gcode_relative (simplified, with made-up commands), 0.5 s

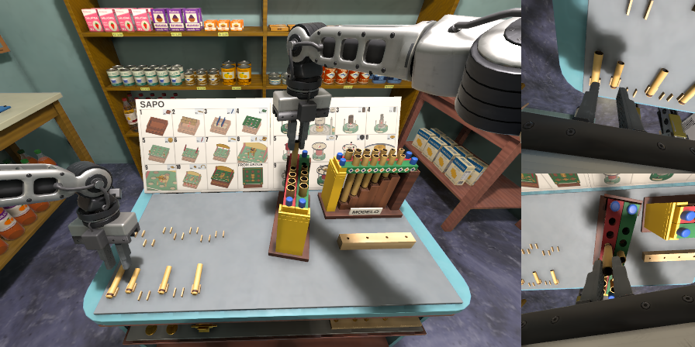R 583 -84 273, 0 0 -100, 21 -98 0, 14. L 392 321 77, -26 -1 -97, 1 -100 1, 27. Base. Head 0 39. Camera 126 0 551, 78 0 -63, 0 -100 0

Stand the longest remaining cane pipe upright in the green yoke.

T1 G91 G1 X0.0 Y0.0 Z0.0 A0.0 B0.0 C0.0 S9.9
T2 G91 G1 X-1.2 Y18.8 Z-10.0 A-0.2 B4.0 C1.2 S26.5
